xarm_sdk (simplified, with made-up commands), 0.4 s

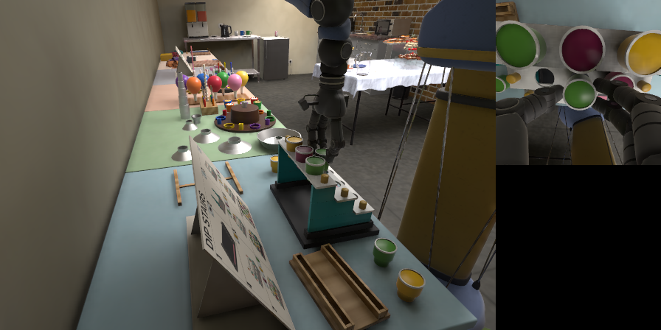R 558 -215 201, 0 1 -100, -47 -88 -1, 38, tips 0 -31 176, 15 30 178, -15 30 178. Base. Camera 1178 184 543, -57 -67 -47, -75 66 -3
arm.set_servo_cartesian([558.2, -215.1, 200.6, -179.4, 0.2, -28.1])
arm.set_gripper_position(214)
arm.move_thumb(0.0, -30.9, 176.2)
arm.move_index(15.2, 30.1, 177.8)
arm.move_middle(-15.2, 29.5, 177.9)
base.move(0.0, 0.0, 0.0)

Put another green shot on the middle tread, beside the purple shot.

arm.set_servo_cartesian([558.3, -215.0, 198.0, -179.2, 0.1, -28.1])
arm.set_gripper_position(132)
arm.move_thumb(0.0, -24.1, 174.2)
arm.move_index(15.2, 25.1, 176.3)
arm.move_middle(-15.2, 24.4, 176.6)
